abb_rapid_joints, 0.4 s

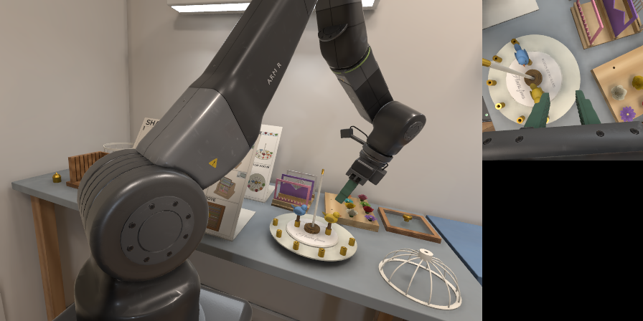R joints 35 43 75 25 66 65, 510 -286 932, 19 34 -92, 92 -38 6, 39. Torso joints 449. Base. Camera -157 -173 1162, 93 26 -25, 29 -95 9
MoveAbsJ [35.2,43.2,74.8,25.0,66.2,65.3], vmax, fine, tool0;
g_MoveTo 39.0;
Set_torso [448.6];
Set_base [0.0,0.0,0.0];

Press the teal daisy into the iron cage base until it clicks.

MoveAbsJ [35.1,46.5,70.3,36.0,55.5,84.6], vmax, fine, tool0;
g_MoveTo 46.1;
Set_base [0.1,0.0,0.0];
